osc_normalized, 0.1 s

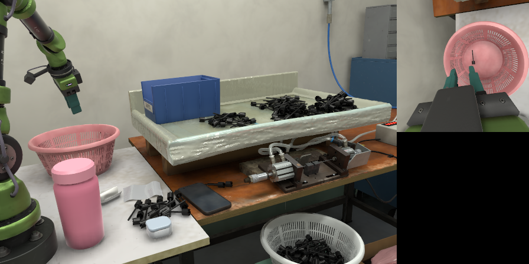R 429 182 212, 40 18 -90, -49 -79 -37, 30. Camera -383 -579 403, 89 37 -28, 37 -93 -6

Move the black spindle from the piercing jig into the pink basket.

done
